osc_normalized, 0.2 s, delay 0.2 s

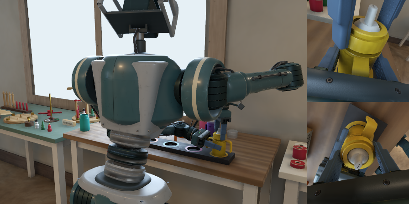R 446 -137 110, 0 0 -100, -77 -64 0, 58. L 446 -143 64, 1 -98 -20, -100 -1 -1, 56. Base. Camera -666 -482 483, 83 52 -19, 53 -85 0

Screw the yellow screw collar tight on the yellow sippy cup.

[0.000, 0.000, 0.000, 0.000, 0.000, -0.350, 0.04, 0.000, 0.000, 0.000, 0.000, 0.000, 0.000, 0.16, 0.000, 0.000, 0.000]
